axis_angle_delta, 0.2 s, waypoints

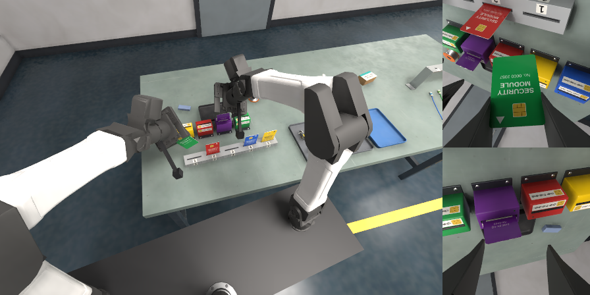R 486 -211 935, 57 15 -81, 18 94 30, 70. L 417 -32 960, 57 -43 -70, 6 87 -49, 53. Camera 19 -24 1493, 50 -19 -84, -35 -94 0

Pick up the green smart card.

right position: -1.8 1.3 1.3; rotation: 0.97 -0.17 -0.17 13.0
left position: 0.5 0.9 1.7; rotation: -0.99 0.15 0.01 13.7; gripper: 5.0
